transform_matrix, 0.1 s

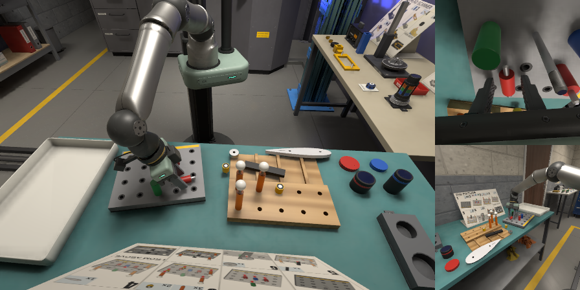R 663 -215 46, -1 37 -93, -100 -2 0, 38. Base. Camera 1044 -209 538, -69 19 -70, 27 96 -1
matrix: 0.024 -1.000 -0.008 0.663 -0.927 -0.025 0.374 -0.215 -0.374 -0.001 -0.927 0.046; gripper: 0.038
base: 0.000 0.000 0.000

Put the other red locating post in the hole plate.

matrix: 0.023 -1.000 -0.008 0.663 -0.927 -0.025 0.374 -0.215 -0.374 -0.001 -0.927 0.046; gripper: 0.000
